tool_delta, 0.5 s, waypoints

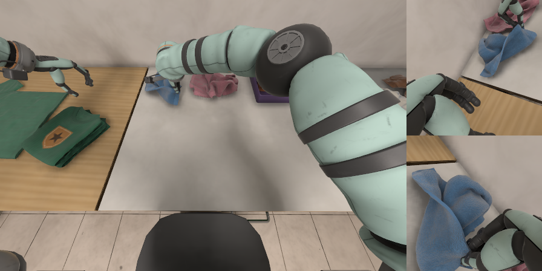R -110 383 459, 0 100 1, -12 -1 99, 0, tips 11 33 105, 19 40 105, 4 41 105. L -384 288 354, 1 100 0, -41 1 -91, 40, tips 13 -13 104, 18 -65 105, 3 -65 105. Base. Head 0 45. Camera 1264, 0 85 52, 100 0 0

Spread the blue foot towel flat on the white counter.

R500494492501500499500t508540473i495473483m501485491 L500500500500500500501t500500500i500500500m500500500 B500500500 E500500
